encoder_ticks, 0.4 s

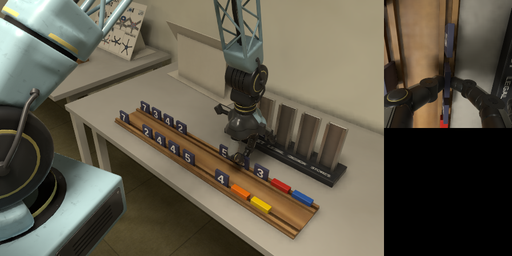R joints 20 45 1 116 -1 12 1, 635 -194 58, 11 -3 -99, 94 -32 11, 2, tips 0 -15 174, 30 115 164, 0 11 176, -30 115 164. Torso joints 546. Camera -118 -383 678, 74 36 -56, 43 -90 0
2272,2564,2060,3365,2036,2190,2054,2,0,-15,174,30,115,164,0,11,176,-30,115,164,546

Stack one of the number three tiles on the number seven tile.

2268,2487,2060,3392,2039,2241,2057,0,0,5,165,30,103,172,0,-20,159,-30,102,173,546
